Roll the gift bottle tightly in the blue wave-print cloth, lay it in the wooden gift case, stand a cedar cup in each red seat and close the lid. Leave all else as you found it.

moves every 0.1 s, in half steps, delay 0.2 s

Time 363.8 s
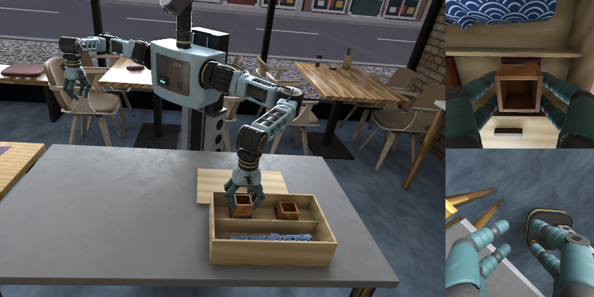C530 R345637580500600500552500585026t518479631i519521631m481521631r481479631e359595654 L527654434500600500400500494047t518530630i519467631m481468631r481531631e564595501

L500498502
hold
L498498504
hold
hold
L502498502
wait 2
L500508502500502500500
L498518502
L498524502
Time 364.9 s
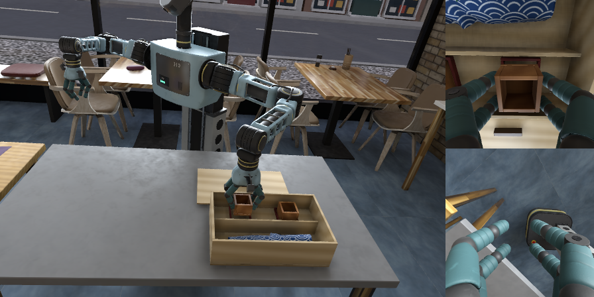C530 R345637580500600500552500585026t518479631i519521631m481521631r481479631e359595654 L527654434500600500400500494047t518530630i519467631m481468631r481531631e564595501

L498524502
L500524502
L500522502
L502516502
hold
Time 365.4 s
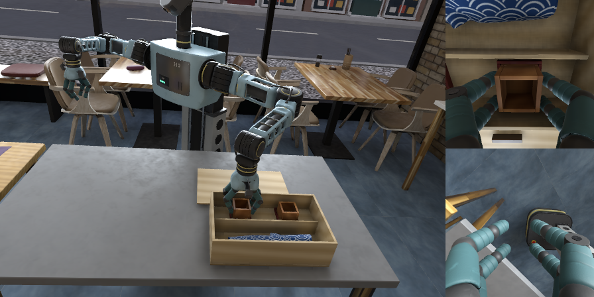C530 R345637580500600500552500585026t518479631i519521631m481521631r481479631e359595654 L527659434500600500400500495047t518530630i519467631m481468631r481531631e563595500

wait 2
Lt500479494i500534488m500534488r500468489
Lt500493499i500512498m500512498r500488498
Lt500501500i500499500m500499500r500501500
Lt500503500i500497500m500497500r500503500
Lt500505500i500495500m500495500r500505500
Lt500507500i500494500m500494500r500507500
hold
